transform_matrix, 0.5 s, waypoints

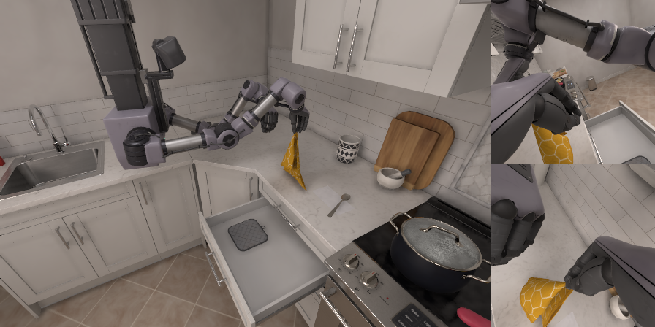R 712 -112 592, 0 -1 -100, 62 79 -1, 0, tips 14 42 125, 21 48 125, 5 52 126, -11 47 121, -28 48 109. L 575 -69 589, -18 -41 -89, -30 89 -35, 0, tips 14 -42 124, 21 -52 126, 5 -50 125, -11 -51 122, -29 -52 110. Base. Camera 316 -1072 1052, 14 83 -53, 98 -18 -3
right matrix: -0.785 0.619 0.001 0.712 0.619 0.785 -0.007 -0.112 -0.005 -0.005 -1.000 0.592; gripper: 0.000; thumb: 0.014 0.042 0.125; index: 0.021 0.048 0.125; middle: 0.005 0.052 0.126; ring: -0.011 0.047 0.121; little: -0.028 0.048 0.109
left matrix: -0.937 -0.299 -0.178 0.575 -0.205 0.887 -0.413 -0.069 0.281 -0.350 -0.893 0.589; gripper: 0.000; thumb: 0.014 -0.042 0.124; index: 0.021 -0.052 0.126; middle: 0.005 -0.050 0.125; ring: -0.011 -0.051 0.122; little: -0.029 -0.052 0.110
base: 0.000 0.000 0.000

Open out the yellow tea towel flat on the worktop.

right thumb: 0.018 0.064 0.115; index: 0.020 0.037 0.120; middle: 0.005 0.044 0.123; ring: -0.010 0.047 0.121; little: -0.029 0.048 0.109
left gripper: 0.001; thumb: 0.015 -0.046 0.122; index: 0.021 -0.050 0.125; little: -0.029 -0.052 0.109
